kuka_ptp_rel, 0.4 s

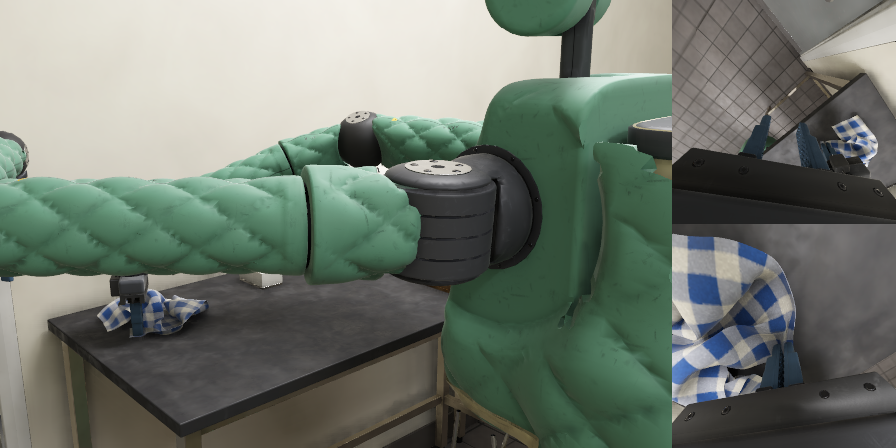R joints 93 -9 -113 60 -76 71 6, 835 298 13, 0 0 -100, -87 49 0, 3. L joints 94 60 -93 86 91 -90 60, 849 512 181, 0 0 -100, 56 -83 0, 37. Torso joints 678. Base. Camera -460 851 583, 74 -62 -25, -64 -77 -1

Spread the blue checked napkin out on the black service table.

R: PTP_REL {A1 0.15, A2 -0.10, A3 0.11, A4 -0.08, A5 0.10, A6 0.22, A7 0.01}
R: GRIP(0.0)
L: PTP_REL {A1 0.06, A2 0.09, A3 0.01, A4 0.21, A5 -0.03, A6 -0.02, A7 0.12}
